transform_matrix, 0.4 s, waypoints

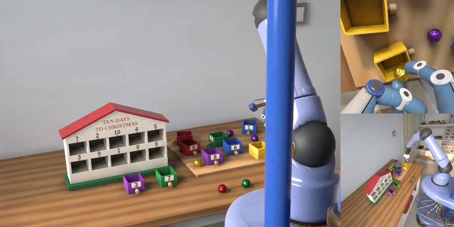R 543 -199 74, 21 -12 -97, 84 -48 24, 30, tips 0 27 102, 19 10 149, -18 10 150. Base. Camera -856 625 683, 90 -29 -32, -32 -95 -5
matrix: 0.500 0.840 0.211 0.543 0.866 -0.485 -0.121 -0.199 0.001 0.243 -0.970 0.074; gripper: 0.030; thumb: 0.000 0.027 0.102; index: 0.019 0.010 0.149; middle: -0.018 0.010 0.150
base: 0.000 0.000 0.000

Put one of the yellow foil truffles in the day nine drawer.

matrix: 0.513 0.835 0.199 0.535 0.859 -0.497 -0.124 -0.197 -0.005 0.235 -0.972 0.072; gripper: 0.028; thumb: 0.000 0.028 0.103; index: 0.017 0.010 0.149; middle: -0.015 0.010 0.148
